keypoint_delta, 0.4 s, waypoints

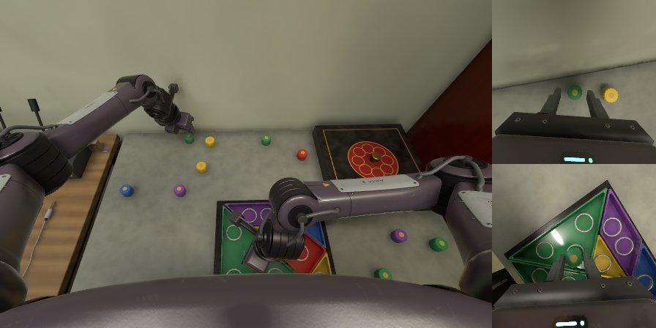R 18 617 133, -22 97 12, 47 0 88, 35. L -226 629 562, 9 92 37, 97 0 -23, 50. Base. Camera 1499, 0 84 55, 100 0 0

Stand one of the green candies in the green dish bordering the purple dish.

R502501501501499504497499496 L500500500501500499501500499 B500500500
